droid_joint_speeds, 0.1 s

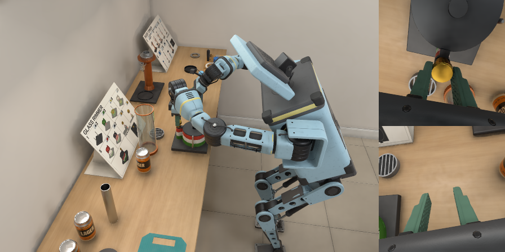R joints 110 58 -74 119 -126 73 56, 590 -251 136, 65 9 -76, 13 -99 -1, 36. L joints 119 -3 -72 54 76 -102 55, 608 -25 133, 1 -1 -100, 0 100 -1, 29. Torso joints 335. Base. Camera 373 1235 1146, 11 -77 -63, -99 -14 0

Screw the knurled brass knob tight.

[0.00, 0.00, 0.00, 0.00, 0.00, 0.00, 0.00, 0.67, 0.17, 0.04, -0.35, -0.05, 0.38, 0.19, -2.03, 1.00, 0.001, 0.000, 0.000, 0.00]
